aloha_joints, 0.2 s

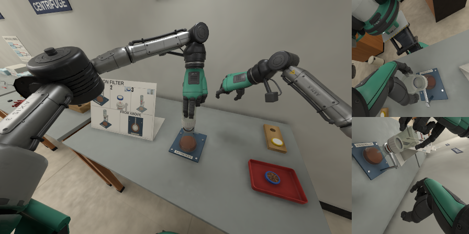R joints 78 26 -50 76 -103 69 117, 656 -53 220, 50 1 -87, -2 100 0, 40, tips 15 9 124, 15 84 125, 6 44 74, -10 40 66, -21 39 60. L joints 111 24 -91 72 120 -107 -117, 512 91 244, 25 3 -97, 95 18 25, 58, tips 14 -11 124, 24 -84 126, 7 -84 126, -10 -42 56, -22 -41 51. Torso joints 223. Base. Camera 152 25 502, 73 24 -64, 28 -96 -4
[1.932, 0.421, -1.597, 1.255, 2.091, -1.863, -2.045, 0.61, 0.014, -0.011, 0.124, 0.024, -0.084, 0.126, 0.007, -0.084, 0.126, -0.010, -0.042, 0.056, -0.022, -0.041, 0.051, 1.357, 0.449, -0.871, 1.329, -1.790, 1.204, 2.041, 0.42, 0.015, 0.009, 0.124, 0.015, 0.084, 0.125, 0.006, 0.044, 0.074, -0.010, 0.040, 0.066, -0.021, 0.039, 0.060, 0.223, 0.000, 0.000, 0.000]

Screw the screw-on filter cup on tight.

[1.926, 0.458, -1.584, 1.283, 2.110, -1.786, -1.815, 0.72, 0.015, -0.004, 0.124, 0.024, -0.091, 0.126, 0.007, -0.090, 0.126, -0.010, -0.040, 0.059, -0.021, -0.039, 0.054, 1.357, 0.449, -0.871, 1.329, -1.790, 1.204, 2.041, 0.42, 0.015, 0.009, 0.124, 0.015, 0.085, 0.125, 0.006, 0.044, 0.074, -0.010, 0.040, 0.066, -0.021, 0.039, 0.060, 0.223, 0.000, 0.000, 0.000]
